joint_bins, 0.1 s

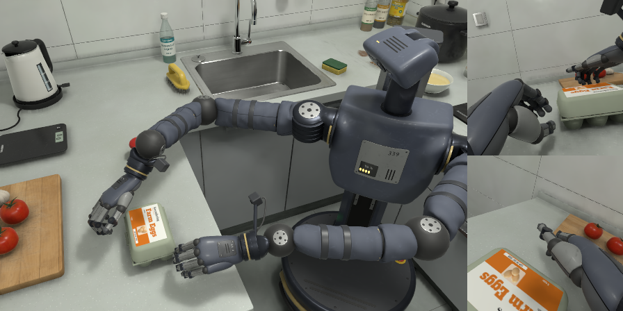R joints 72 82 -57 90 71 -56 47, 588 -538 829, 33 21 -92, 83 -52 18, 0, tips 65 96 79, 23 80 105, 5 84 111, -13 79 106, -31 69 92. L joints 87 -16 -91 55 29 -14 90, 589 -366 831, 11 -76 -64, -70 40 -59, 14, tips 15 -32 124, 21 -62 125, 4 -62 125, -12 -62 122, -28 -64 109. Torso joints 414. Camera 1008 -52 1544, -70 -32 -63, -41 91 0

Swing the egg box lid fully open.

128 126 128 125 133 125 123 0 128 128 128 128 128 128 128 128 128 128 128 128 128 128 128 127 124 126 122 130 132 127 37 128 128 128 128 128 128 128 128 128 128 128 128 128 128 128 128
